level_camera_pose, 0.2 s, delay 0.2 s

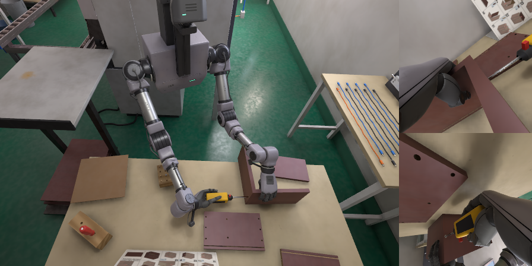R 134 1014 348, 100 -1 8, -4 82 57, 30, tips -10 26 119, 22 64 124, 5 77 125, -13 73 122, -32 66 109. L 341 987 370, 1 99 -15, 0 15 99, 11, tips 12 -36 123, 22 -61 125, 5 -62 125, -12 -62 122, -32 -64 109. Base. Camera 1855, 3 79 61, 100 -3 0
R534753337600499508496582557030t500500500i500500500m500500500r500500500l500500500 L585747343501599485500515599011t500500500i500500500m500500500r500500500l500500500 B500500500

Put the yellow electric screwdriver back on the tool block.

R533752337599496509499590544017t529552472i498473488m500476493r501491498 L585749343500599484499516599000t512448462i497532484m500517492r501508497l499504500
